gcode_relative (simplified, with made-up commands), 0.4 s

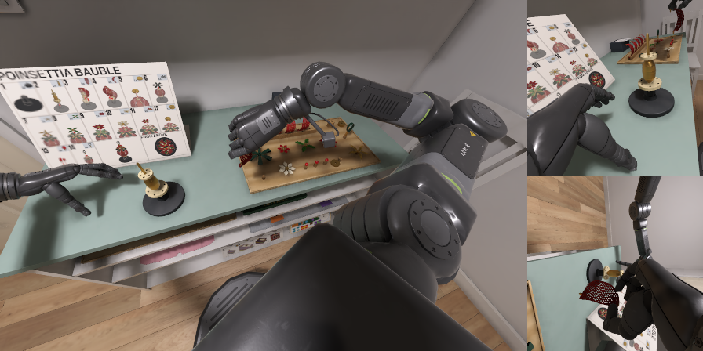R 358 -240 996, 62 10 -77, -14 99 2, 12, tips 17 27 106, 18 65 108, 6 44 68, -10 41 61, -22 40 55. L 562 84 861, -37 -39 -85, -31 91 -29, 96, tips 15 12 123, 21 -106 124, 4 -106 125, -13 -107 122, -28 -104 102. Base. Head -43 49. Camera 99 -54 1307, 40 -44 -80, -67 -74 7

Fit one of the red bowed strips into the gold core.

T1 G91 G1 X14.6 Y88.8 Z-25.1 A0.1 B0.4 C6.8 S10.7
T2 G91 G1 X0.4 Y-0.1 Z-0.3
